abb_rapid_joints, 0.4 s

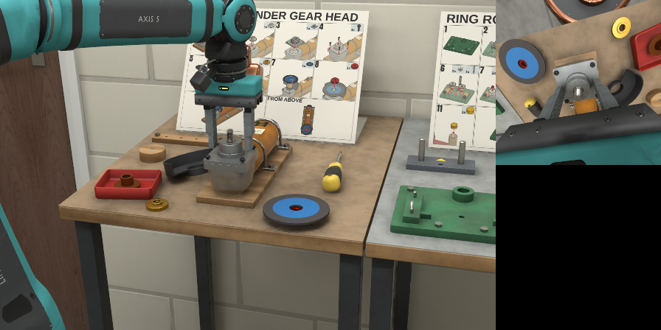R joints 39 -19 117 0 81 -24, 372 -256 106, -1 0 -100, 26 97 0, 56. Camera -780 -347 532, 92 5 -38, 4 -100 -3
MoveAbsJ [39.3,-18.6,117.3,-0.2,81.5,-24.3], vmax, fine, tool0;
g_MoveTo 56.3;

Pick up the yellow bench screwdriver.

MoveAbsJ [39.9,-18.1,112.7,-0.2,85.6,-24.9], vmax, fine, tool0;
